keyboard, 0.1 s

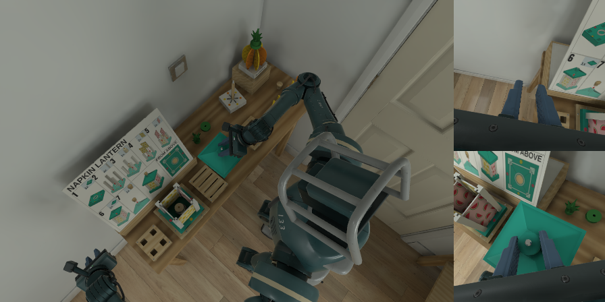R -15 1012 433, -61 79 -1, -3 -1 100, 31. L -431 990 43, -50 74 44, 67 1 75, 22. Base. Camera 1247, 0 92 39, 100 -1 0

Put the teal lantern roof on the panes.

R> a13 r1 s18 x31
